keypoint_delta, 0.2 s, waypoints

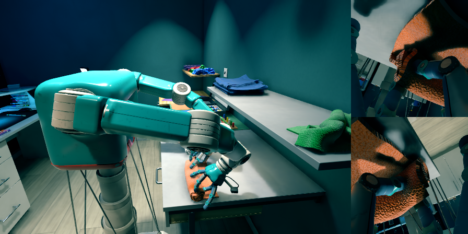R 73 512 586, -68 73 -3, -69 -66 -30, 8, tips 0 -14 120, 76 0 122, 0 8 125, -76 0 122. L 70 514 796, -67 74 -2, 72 65 -25, 7, tips 0 13 120, 75 0 122, 0 -7 124, -75 0 122. Base. Camera 1298, -1 33 94, 100 3 0

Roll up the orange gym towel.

R498493499510505498519517503t500508495i508500496m500483482r491500495 L498494501509505502517516498t500493495i508500496m500515484r491500495
